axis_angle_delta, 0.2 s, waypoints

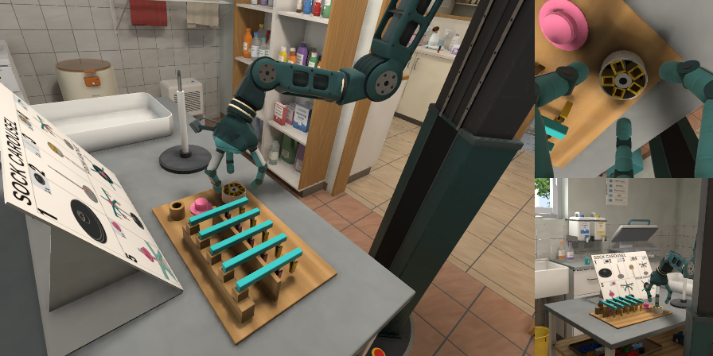R 452 146 64, 0 0 -100, -65 -76 0, 78, tips 0 -48 152, 41 24 152, -41 24 152. Base. Camera 378 701 449, -1 -83 -56, -99 -5 9

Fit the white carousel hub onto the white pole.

position: 0.0 0.1 -1.0; gripper: 7.4; thumb: 0.0 0.2 0.0; index: -0.2 -0.1 0.0; middle: 0.2 -0.1 0.0
base: 0.0 0.0 0.0
